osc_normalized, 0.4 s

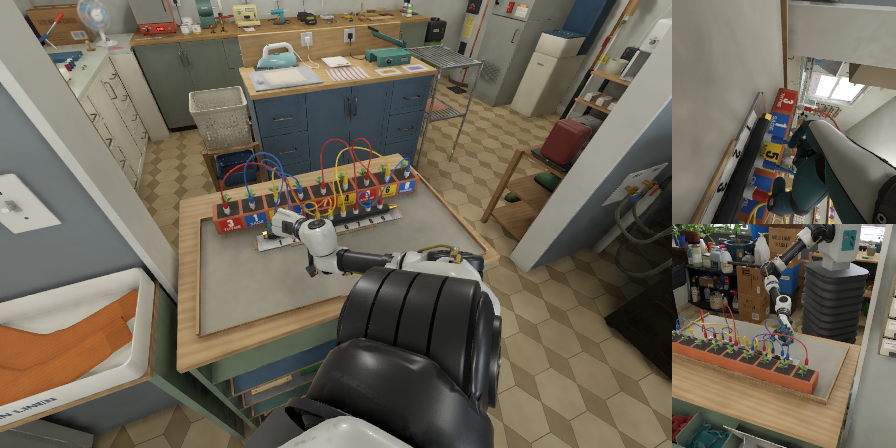R 423 -573 90, 36 -77 -53, 91 40 4, 28, tips 17 19 106, 16 81 107, 6 43 74, -10 40 66, -22 39 59. Base. Head -64 45. Camera 26 -80 704, 31 -63 -71, -90 -44 0

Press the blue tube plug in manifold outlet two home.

[-0.390, 0.262, 0.085, -0.247, -0.047, -0.137, 0.48, 0.000, 0.000, 0.000, 0.006, -0.040, 0.007, 0.000, 0.000, 0.000, 0.000, 0.000, 0.000, 0.000, 0.000, 0.000, 0.000, 0.000, 0.000, 0.000, 0.000]
